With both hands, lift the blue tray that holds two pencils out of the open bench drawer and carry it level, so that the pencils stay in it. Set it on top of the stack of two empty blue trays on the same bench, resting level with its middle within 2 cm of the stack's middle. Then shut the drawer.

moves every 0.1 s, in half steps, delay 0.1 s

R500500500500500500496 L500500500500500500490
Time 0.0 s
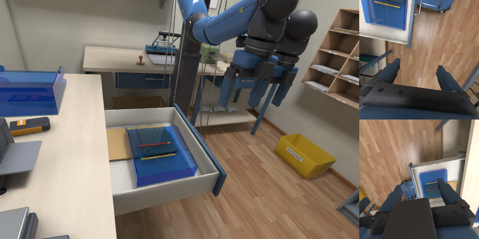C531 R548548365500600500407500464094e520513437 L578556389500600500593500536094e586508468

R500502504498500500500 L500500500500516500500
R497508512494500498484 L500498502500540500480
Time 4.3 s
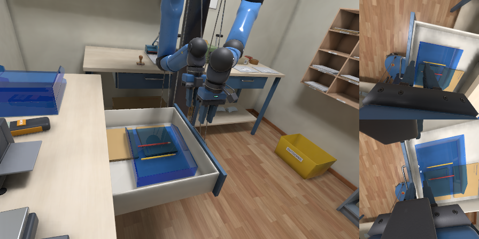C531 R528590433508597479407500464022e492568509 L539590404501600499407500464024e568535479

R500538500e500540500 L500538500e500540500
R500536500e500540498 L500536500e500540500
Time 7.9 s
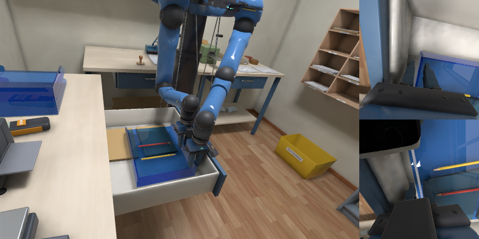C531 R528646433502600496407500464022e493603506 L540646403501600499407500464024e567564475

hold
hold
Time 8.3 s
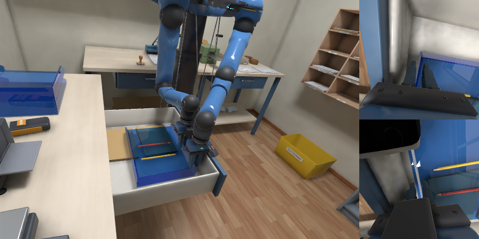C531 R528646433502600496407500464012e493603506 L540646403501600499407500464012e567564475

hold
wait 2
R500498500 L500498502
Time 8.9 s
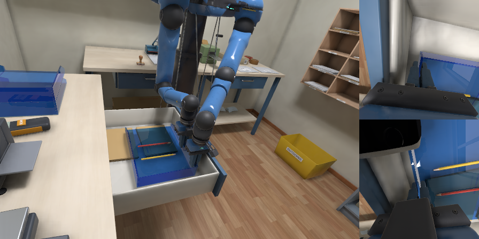C531 R528645433502600496407500464010e493603506 L540646403501600499407500464009e567564475

R500472500e500472498 L500472500e500474502
R500464500e500464498 L500464502e500468502
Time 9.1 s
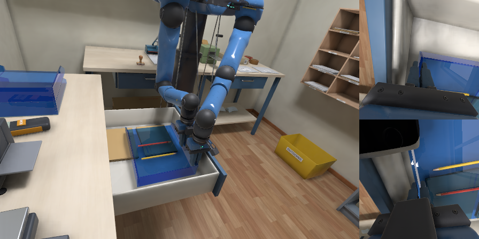C531 R528643433503600496407501464010e493601507 L540643403501600499407501464009e567563475

R500456500e502460496 L500456502e502466504
R500448500e502460496 L500448502e502468506
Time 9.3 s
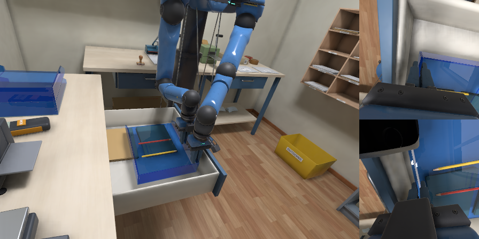C531 R528639433503600496407501464010e493598507 L540639403501600499407501464009e567559475

R500452500e502460496 L500454502e502466504
R500460500e502460498 L500460500e500462500
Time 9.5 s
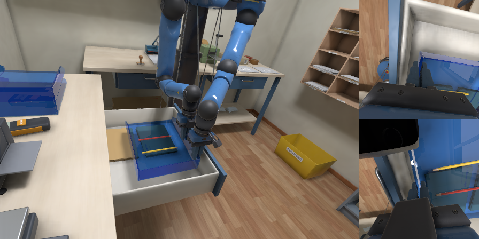C531 R528634433503600496407501464010e494593506 L540634403501600499407501464009e567555476

R500460500e500462498 L500462500e500462500
R500462500e500462498 L500462500e500464502
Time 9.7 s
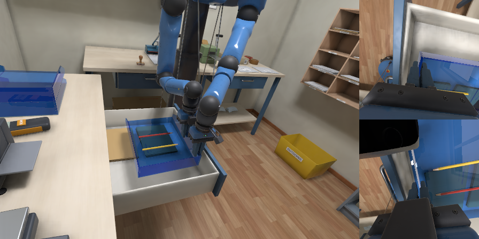C531 R528629433503600496407501464010e494589506 L540629403501600499407500464009e567551476

R500460500e500462498 L500460500e500464502
R500460500e500462498 L500462502e500464502
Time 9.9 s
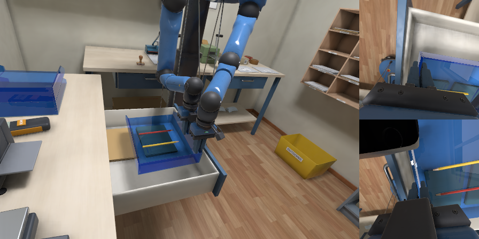C531 R528624433503600496407501464010e494585506 L540624403501600499407500464009e567547476

R500462500e500462498 L500462502e500462502
R500464500e500460500 L500464502e500462500
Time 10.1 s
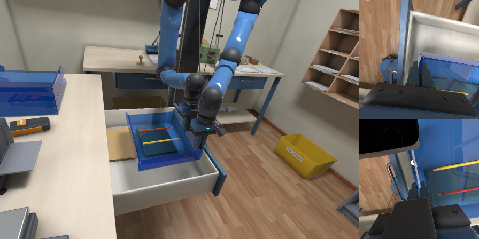C531 R528620433503600496407501464010e494580506 L540620403501600499407500464009e567543476

R500460500e500460498 L498460502e500462502
R500460500e500460498 L498460502e500462500
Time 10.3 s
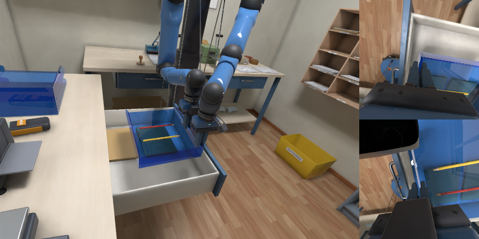C531 R528616433503600496407501464010e494576506 L540616403501600499407500464009e567538476

R500458500e500460498 L500460500e500462500
R500458500e502462496 L500460502500500500500e500464502
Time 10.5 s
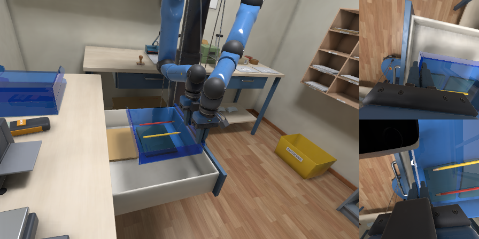C531 R528612433503600496407501464010e494572506 L540612403501600499407500464009e567534476

R500460500e500462498 L500462500e500462502
R500462500e500462498 L500464502e500462500
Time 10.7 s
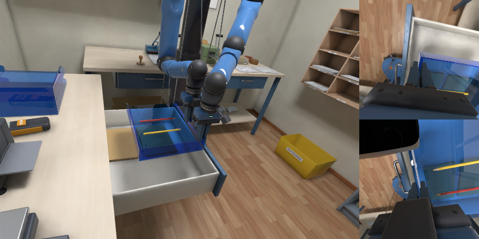C531 R528607433503600496407501464010e494567506 L540607403501600499407500464009e567530476

R500460500e500460498 L500460500e500464502
R500460500e500460498 L500462502e500462502
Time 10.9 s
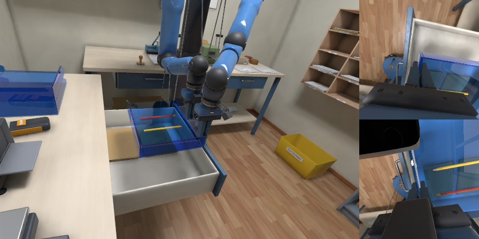C531 R528603433503600496407501464010e494563506 L540603403501600499407501464009e567525476

R500462500e500460498 L500462502e500460500
R500460500e500460498 L500460502e500462500
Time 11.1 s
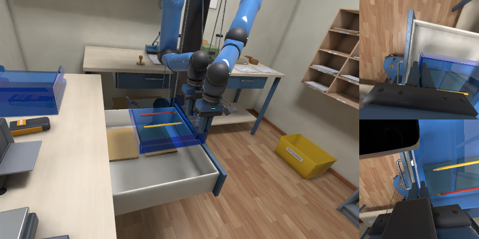C531 R528600433503600496407501464010e494559506 L540600403501600499407500464009e567521476

R498460500e500460498 L498460502e500462500
R498466500e500460500 L498466502e498458498
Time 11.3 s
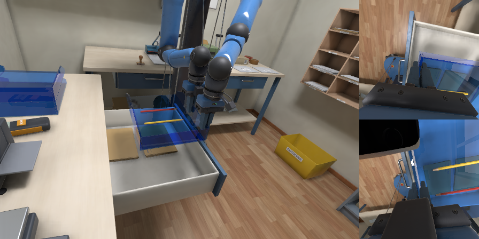C531 R528594433503600496407501464010e494554506 L540594403501600499407501464009e567516476

R500476500e500466500 L500476500e498458496
R500486498e500480498 L500486500e500476498
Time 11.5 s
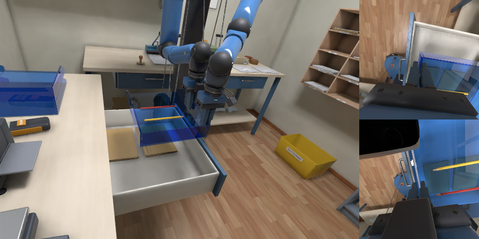C531 R528591433503600496407501464010e493550506 L539591403501600499407501464009e567512476

hold
hold
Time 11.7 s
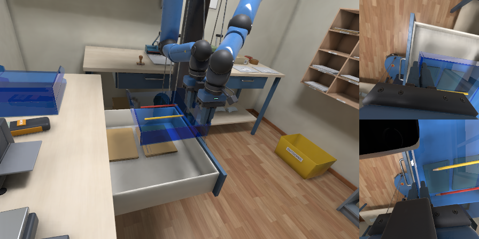C531 R528590433503600496407501464010e493547507 L540590403501600499407500464009e567508475

R496496502500498502500 L498498504502498502500
R488496503500494502500 L495496508504494502500
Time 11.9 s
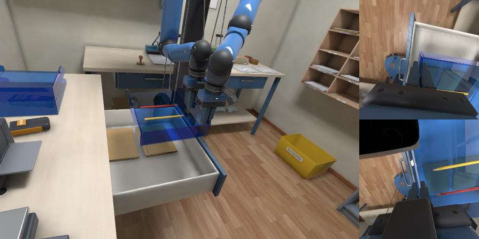C531 R528590433503600496407501464010e493547507 L540590403501600499407500464009e567509475

R480496505498488504500 L491494511506490504500
R469494508498484506500 L485492517508484507500
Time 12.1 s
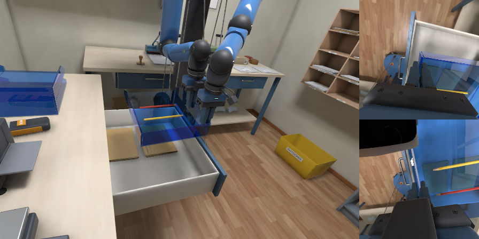C531 R526590433503600496408501460010e493548507 L539590404500600501408500461009e567509475

R457494511498480506500 L476488524511480511500
R449496510498476506500 L472486528515476513500
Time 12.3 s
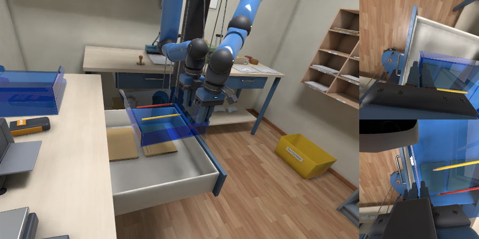C531 R523589434502600496411499454010e493547509 L537589406497600503411499454010e567509476

R443494510498474506500 L466484530517476515500
R441492512500476506500 L462482529517476517500
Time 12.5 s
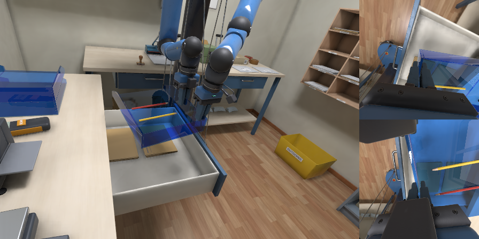C531 R517589435501600495416498445010e492547512 L534588409491599509416497446010e567510477

R439492512499476508500 L458482529517476517500
R437490510499476508500 L456482529517476519500
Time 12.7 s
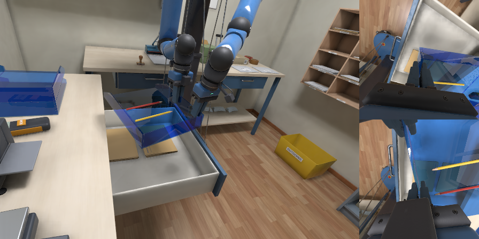C531 R510588437501600494422497438010e491547515 L529587413484598513422496438009e567511477

R435490511501478508500 L452482529517478519500
R433488511501480508500 L450482528517480521500
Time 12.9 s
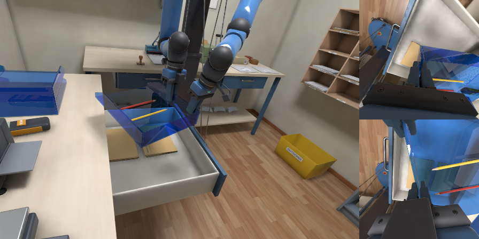C531 R503587437500600494428496430010e492547518 L524585416476595518428495431009e567512478

R433488511501480508500 L446480528516482523500
R433488511501482508500 L444480528518482525500
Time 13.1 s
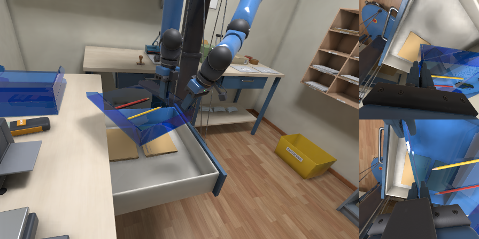C531 R496585439499600494434495425010e493547519 L518583419467592522434494425009e567513478

R431486511501484508500 L442480528518484525500
R431486513502484506500 L440480528518486527500
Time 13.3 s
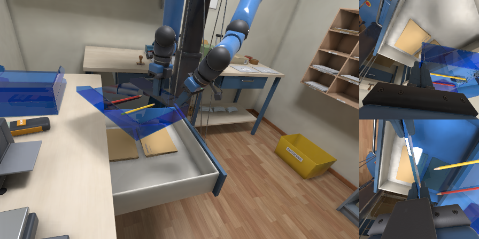C531 R488584440497600495440494420010e494546520 L512582422457587525440494420005e567514479

R429488515502486506500 L436476529518488529500
R427488515504486506500 L432470531518488531500
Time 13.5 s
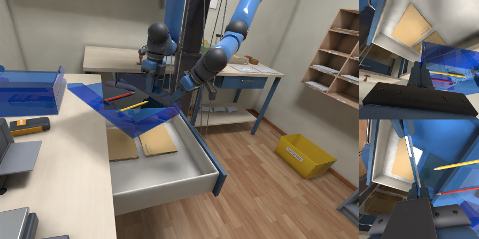C531 R480582441495600495445494416010e496546520 L505580425449581527445494417005e566515480

R424488519504488506500 L428468531518490533500
R424490521503490508500 L427470533516492533500
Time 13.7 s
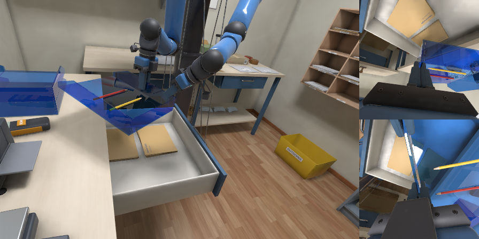C531 R472580443494600496451494413010e497547518 L497578428440575529450494413005e566516482

R432492519503492510500 L434474531514494531500
R447494516503494508500 L446478526512494527500
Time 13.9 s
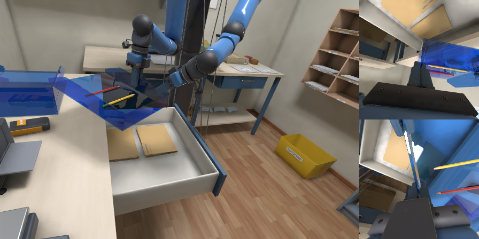C531 R464579445492600497454493411010e498547517 L489576432433567530454494412005e564516483

R463498511504496506500 L463478519509496521500
R477502508 L477484512505500514500
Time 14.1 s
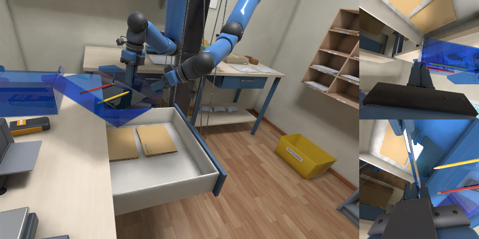C531 R458578447490600498457494410010e498547515 L484575434428562531456494410005e563517484

L488486505
L496490504
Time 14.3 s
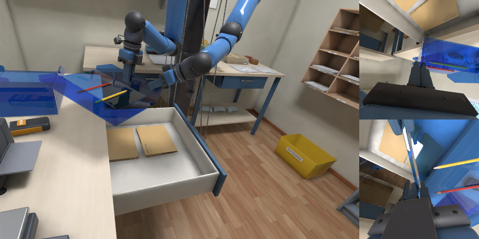C531 R456577448490599498457494410010e498547514 L483574435427560531457494410005e562517485

R502504500
L498494502502500506500
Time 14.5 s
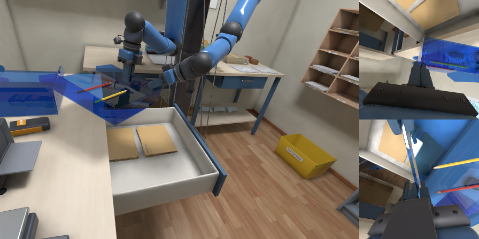C531 R456578448490599498457494410010e498547514 L482573435426559532457494410005e562517485

hold
hold
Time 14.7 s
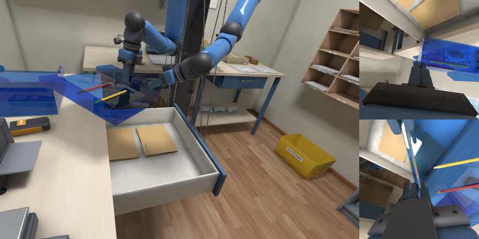C531 R456578448490599498457494410010e499547514 L482573435425558532457494410005e562517484

R494504506 L494498506500500502500
R485506513500500498500 L487502513500500498500
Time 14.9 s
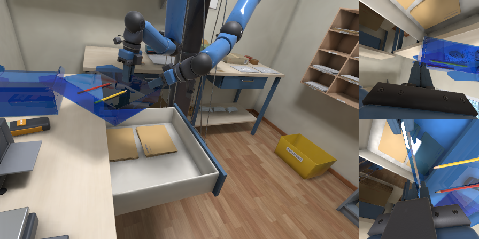C531 R455578448490599498457494410010e498547514 L482573436425558532457494410005e562516484

R474510522500498496500 L476506522500498496500
R464512527500498498500 L466510530
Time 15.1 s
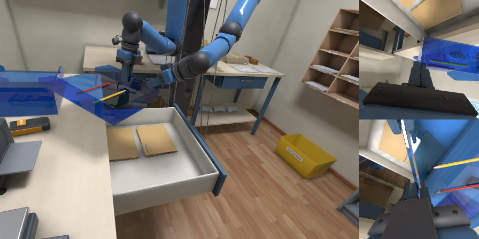C531 R453579450492600498457495410010e499547514 L480574437426559532457495410005e561517485

R460512531502498498500 L464508531500498496500
R464508529502498496500 L466504532500498496500
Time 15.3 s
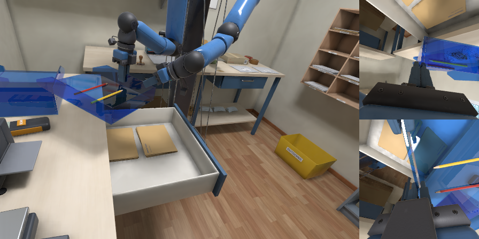C531 R449580453493600498458496409010e500547514 L475575441427560532457496410005e560518487

R470504524500500498500 L472500524500500496500
R479500519500502498500 L481498517500500496500
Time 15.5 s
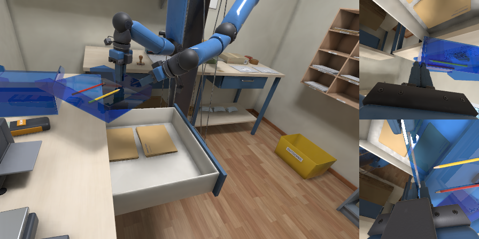C531 R445581456496600499459497409010e500547513 L472575444428562532458498409005e558519490

R489500511 L489498509
R496502504 L496506506500500500521
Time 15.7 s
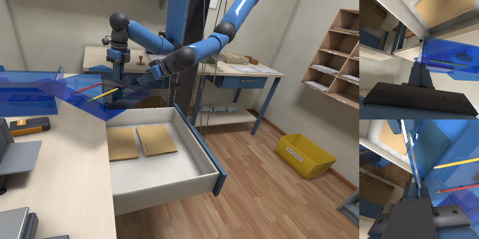C531 R443581458497600499458498409010e499547512 L469575446429563532458499409005e556519490

R500502502502500502500 L500506502
hold
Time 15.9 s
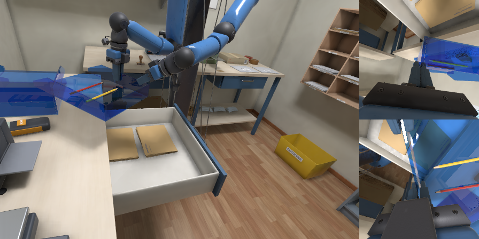C531 R443582458496600499458498409010e500547512 L469576446429562532458499409005e556519490

R500498500
hold
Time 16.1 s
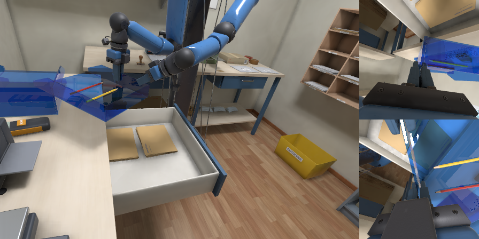C531 R443582458496600500458498409010e500547512 L469576446429562532458499409016e556518490

hold
L502498500
